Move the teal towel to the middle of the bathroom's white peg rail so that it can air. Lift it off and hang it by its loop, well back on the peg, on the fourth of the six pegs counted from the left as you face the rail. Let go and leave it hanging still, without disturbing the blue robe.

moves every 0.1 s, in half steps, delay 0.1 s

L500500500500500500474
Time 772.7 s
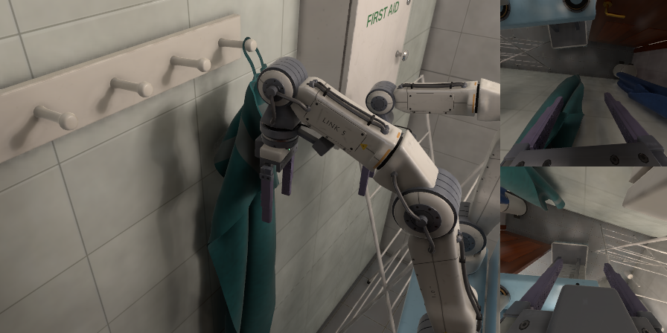C534 R578671479500600500545500589080e643602446 L514631408500600500455500411080e570605380

L503496500501496501500
L506488497504488504500
L514476495510474510500
L524462491515458516500
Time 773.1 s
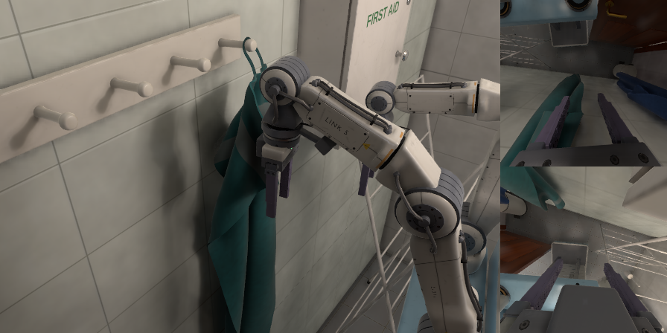C534 R578671479500600500545500589080e643602447 L514630408498600501459500409054e571605379

L533450491521444522500
L537442492526432522500
L534438495534426520500
L533438496538424519500
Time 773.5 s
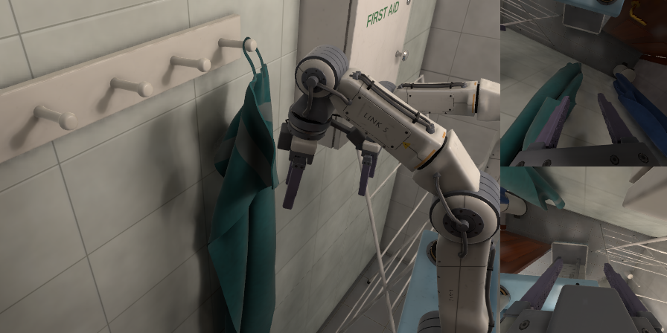C534 R578671479500600500545500589080e643602447 L519622406484598511492510401054e582602374

L528440501542424515500
L524442505545424512500
L517442509549426508500
L512442513554428507500
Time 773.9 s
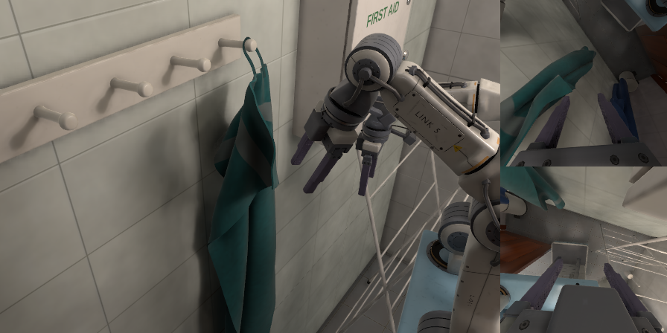C534 R578671479500600500545500589080e643602447 L524610407465590525538539416054e596601367

L508442517557432504500
L502440520559434501500
L497440525564438497500
L491440531567440494500
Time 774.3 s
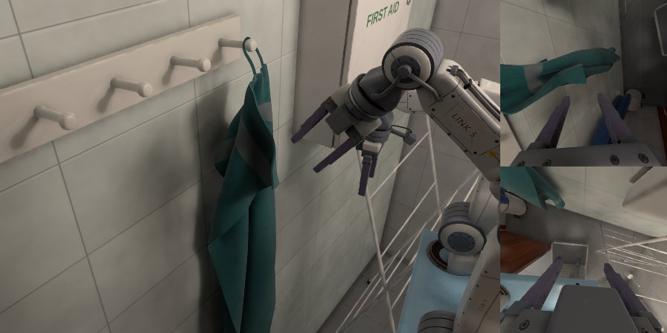C534 R578671479500600500545500589080e643602447 L525600410451578538564562455054e603602363

L485440536569444491500
L482438539571448490500
L478436543574452487500
L474436548575456486500
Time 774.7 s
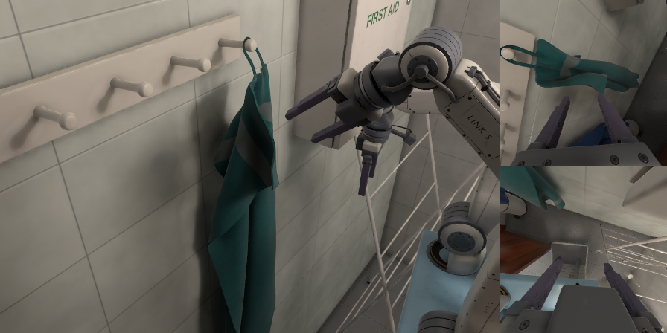C534 R578671479500600500545500589080e643602447 L522589417440562550574567506054e606603362

L471434550578460483500
L468434553581464483500
L469434555582468482500
L468436553582474482500
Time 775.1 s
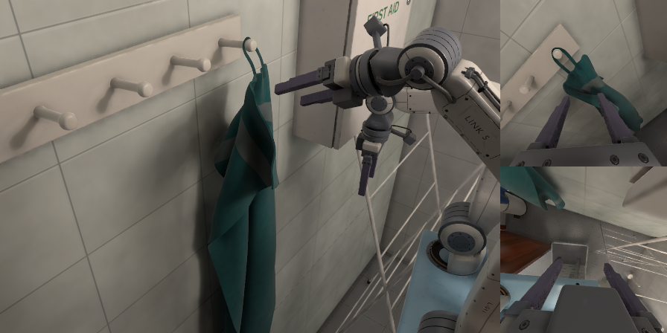C534 R578671479500600500545500589080e643602447 L517578426433542561574545550054e605602361

L471440550581480483500
L474446545574484484500
L480456534560488487500
L487470524541494491500
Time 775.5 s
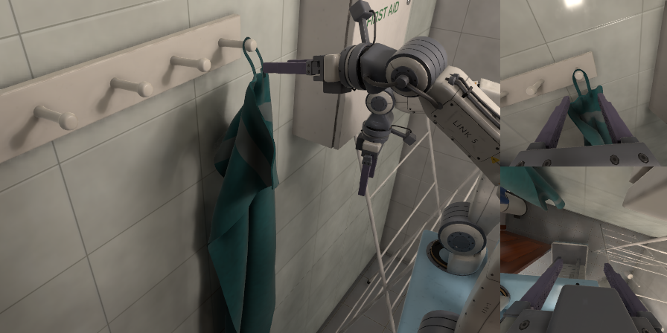C534 R578671479500600500545500589080e643602447 L512568434429520567570511571054e605603361

L491484514526496495500
L496490507514498497500
hold
hold
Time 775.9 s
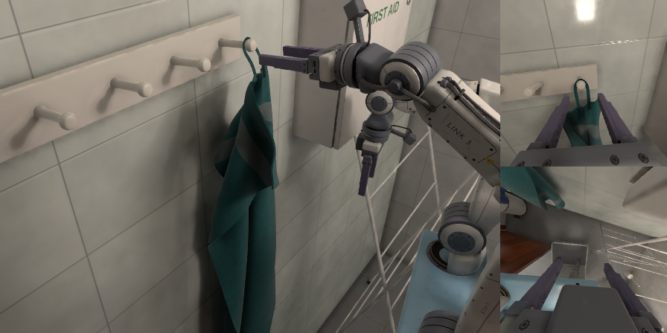C534 R578671479500600500545500589080e643602447 L511566435428514568568500573054e605603360

hold
L496510504
L489520508
L478528518
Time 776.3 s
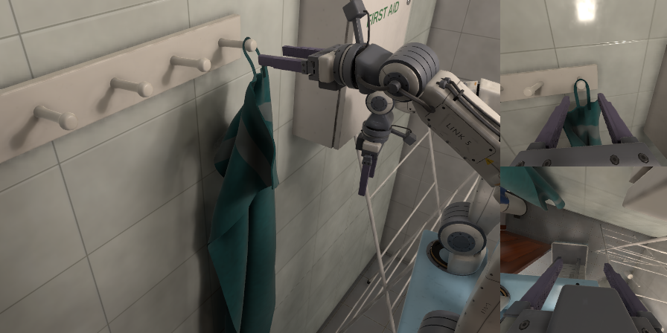C534 R578671479500600500545500589080e643602447 L510567436428514568568500573054e605603360

L468532525
L463524530
L461514532
L468504528
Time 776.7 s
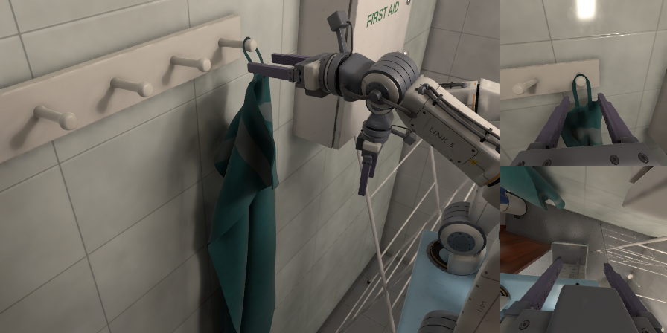C534 R578671479500600500545500589080e643602447 L504572441428514568568500573054e601602362

L476502524
L486500514
hold
hold
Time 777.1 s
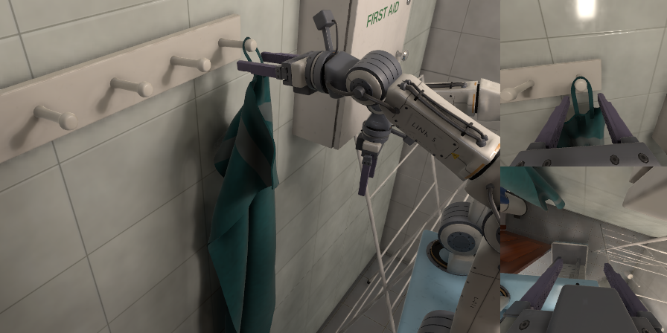C534 R578671479500600500545500589080e643602447 L501572444428514568568500573054e598602365

L500498500500500500460
L500500500500500500460
L500500500500500500460
L501500499500500500490
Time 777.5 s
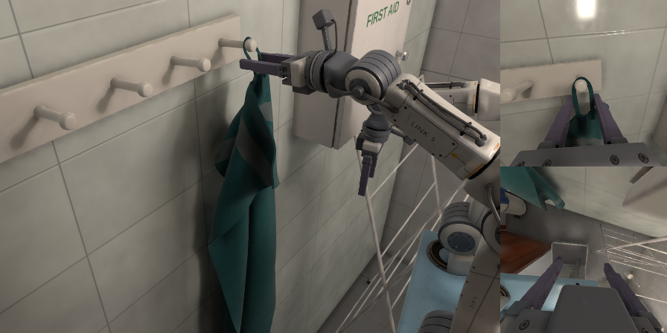C534 R578671479500600500545500589080e643602447 L501572444428514568568500573038e598602365

L501500499500500500490
L501500499500500500490
hold
hold
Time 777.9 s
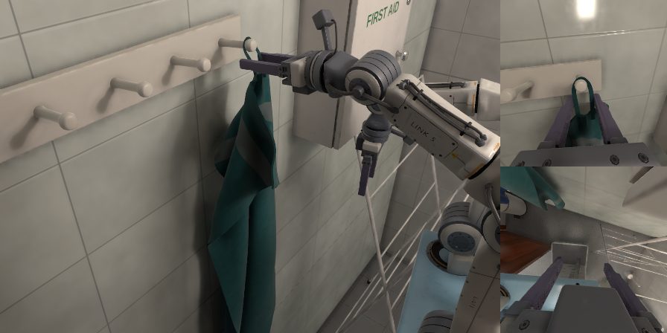C534 R578671479500600500545500589080e643602447 L501572444428514568568500573038e598602365

hold
hold
L501492501
L504484501
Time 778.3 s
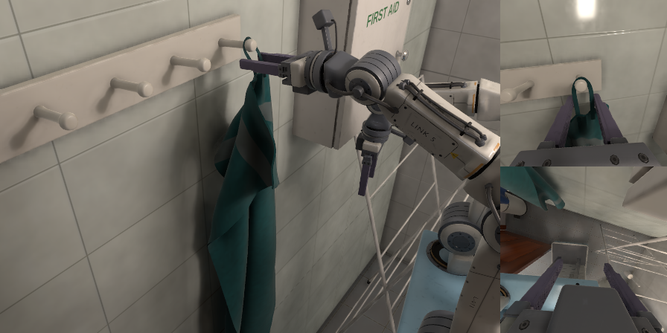C534 R578671479500600500545500589080e643602447 L501572444428514568568500573038e598602365

L514480495
L526484484
L533490471
L533496462
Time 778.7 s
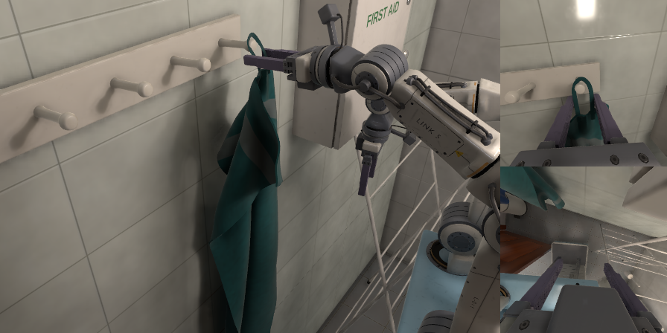C534 R578671479500600500545500589080e643602447 L504569442428514568568500573038e600602363

L512498452
L487498440
L462500429
L448498420
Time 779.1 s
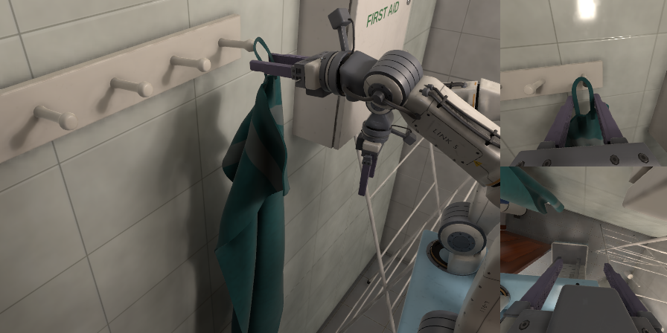C534 R578671479500600500545500589080e643602447 L504569432428515568569500573038e604602363

L441498415
L437498414
L435498415
L434496417
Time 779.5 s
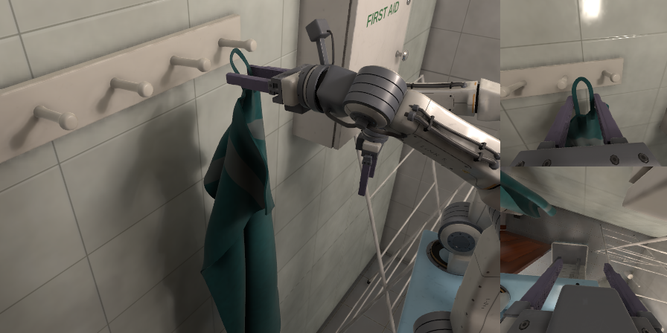C534 R578671479500600500545500589080e643602447 L493569417428515568569500573038e599602367

L431496419
L431498422
L435500427
L443500435
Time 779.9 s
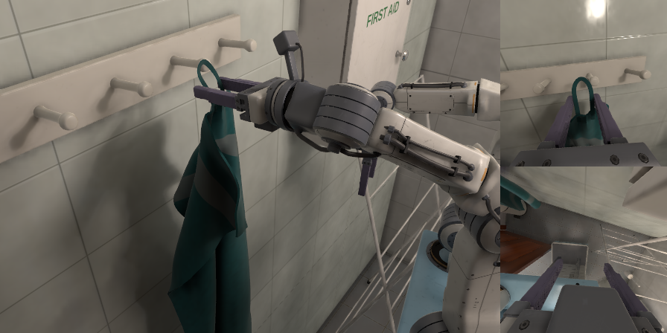C534 R578671479500600500545500589080e643602446 L481569404428515568569500573038e587602367

L457498453
L469498468
L485498484
L492498491
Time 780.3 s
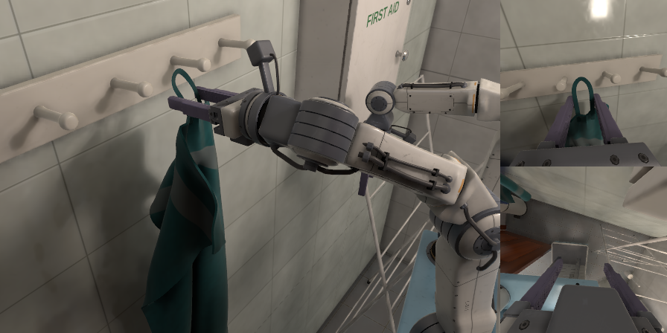C534 R578671479500600500545500589080e643602446 L475569397428514568569500573038e580602365

hold
hold
L501500501501500501500
hold
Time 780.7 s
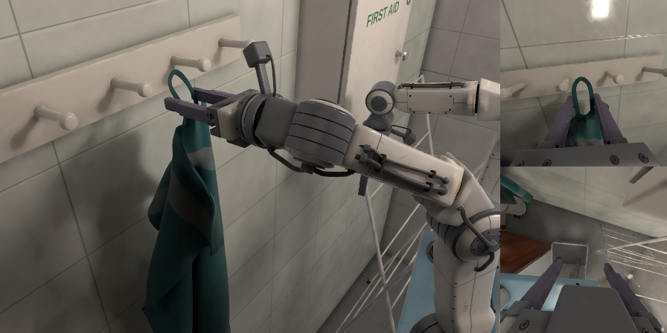C534 R578671479500600500545500589080e643602447 L475569396428514568568500573038e580602365

hold
L501498499
L497498494
L489498486
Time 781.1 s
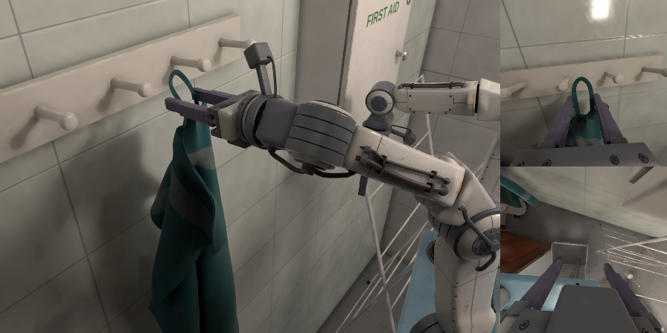C534 R578671479500600500545500589080e643602447 L475569396428514568568500573038e580602365

L478498477
L465496470
L459496475
L458496494
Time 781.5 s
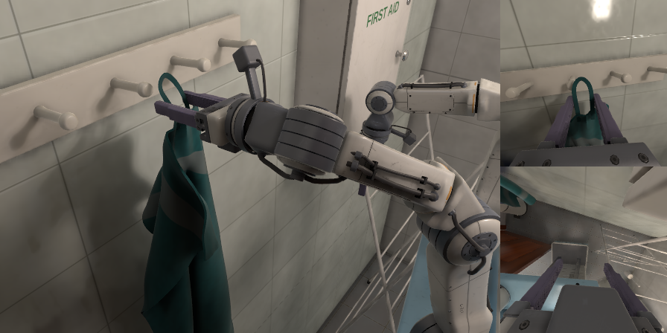C534 R578671479500600500545500589080e643602447 L471569392428514568568500573038e576603364

L462498512
L464498523
L466498528
L464500526
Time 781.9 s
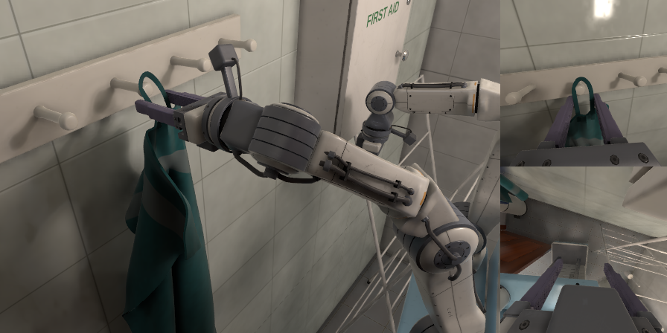C534 R578671479500600500545500589080e643602446 L464569394428514568568500573038e567606362

L464506526
L463512528
L467522526
L477524517
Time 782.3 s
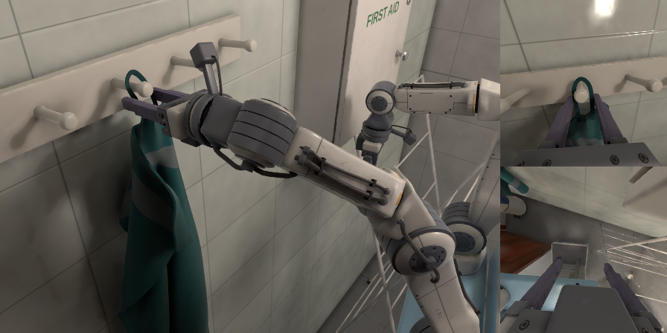C534 R578671479500600500545500589080e643602446 L457571399428514568568500573038e559609364

L490518507
hold
hold
hold
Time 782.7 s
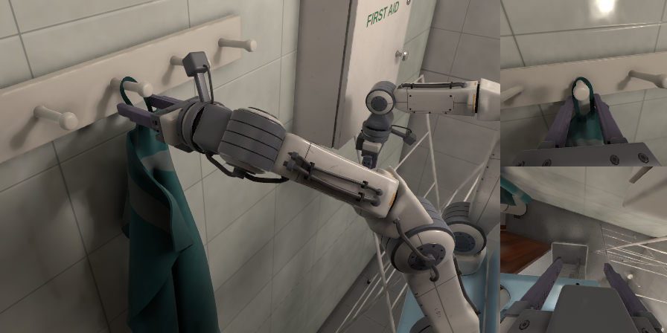C534 R578671479500600500545500589080e643602447 L456573400428514568568500573038e560608364

L500500500
hold
hold
L500500500500500500511
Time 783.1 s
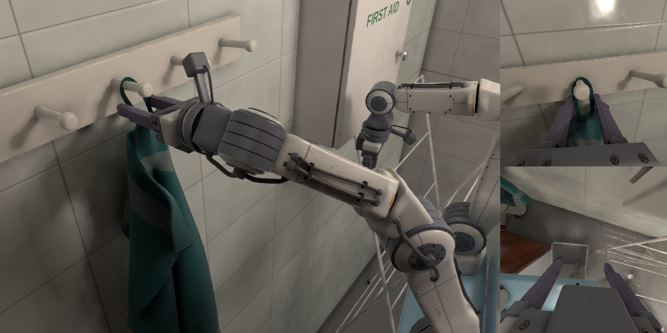C534 R578671479500600500545500589080e643602447 L456574400428514568568500573038e560608364

hold
hold
hold
hold
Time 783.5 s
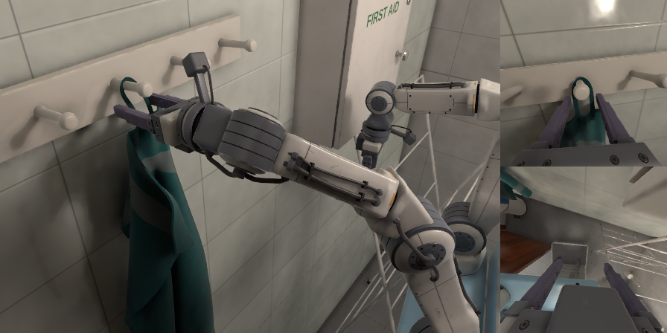C534 R578671479500600500545500589080e643602447 L456574400428514568568500573049e560608364

L507498493
L516498485
L527494474
L537494467500500500531
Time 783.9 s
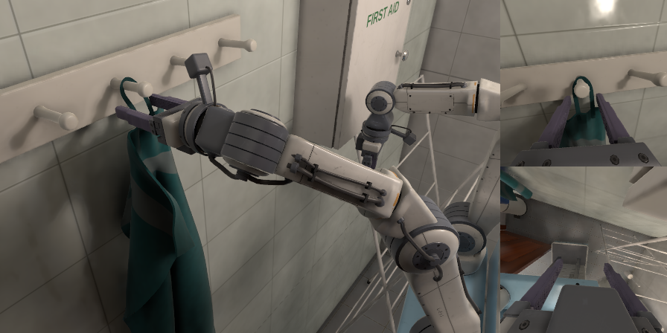C534 R578671479500600500545500589080e643602447 L458573398428514568568500573049e563607364

L546492458
L555494450
L559494443
L559496443
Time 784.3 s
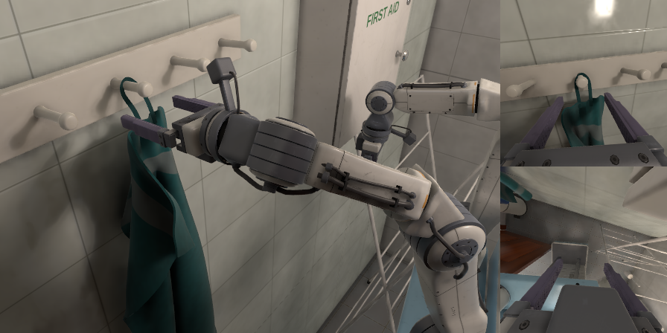C534 R578671479500600500545500589080e643602447 L467572390428514568568500573080e572604362

L548496454
L533498468
L519498485
hold
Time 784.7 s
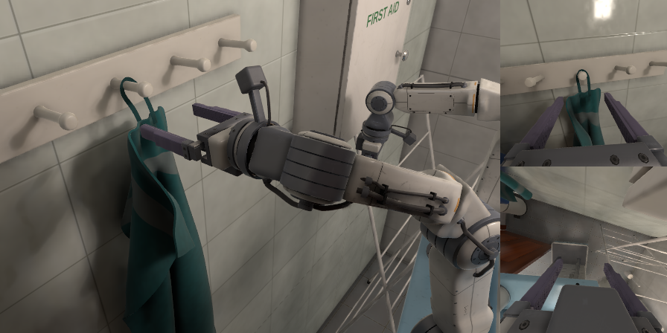C534 R578671479500600500545500589080e643602447 L473572383428514568568500573080e577603362

hold
hold
hold
hold
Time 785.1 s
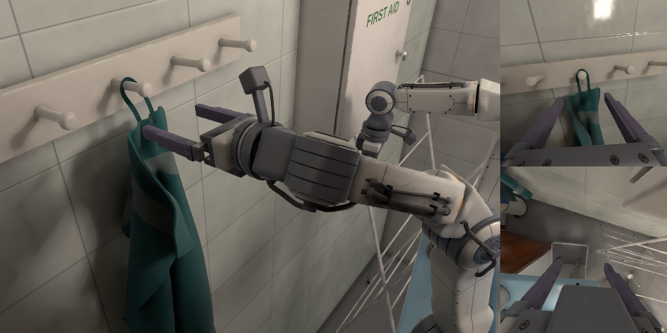C534 R578671479500600500545500589080e643602447 L474572383428514568568500573080e577603362

hold
hold
hold
hold
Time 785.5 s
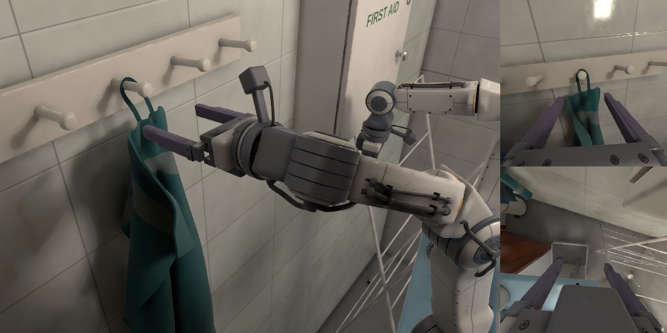C534 R578671479500600500545500589080e643602447 L474572383428514568568500573080e577603362

hold
hold
hold
hold
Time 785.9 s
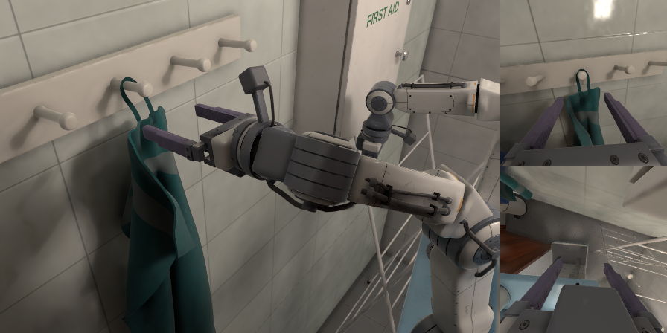C534 R578671479500600500545500589080e643602447 L474572383428514568568500573080e577603362

hold
hold
hold
hold
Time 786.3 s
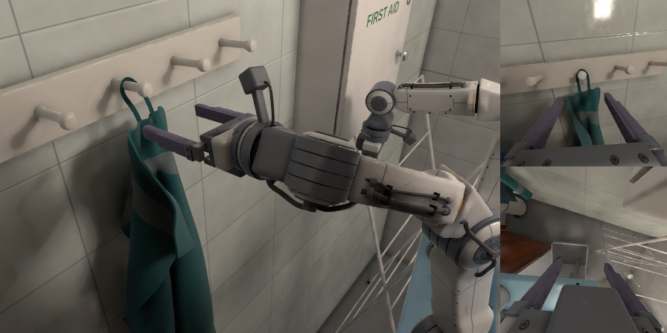C534 R578671479500600500545500589080e643602447 L474572383428514568568500573080e577603362

done
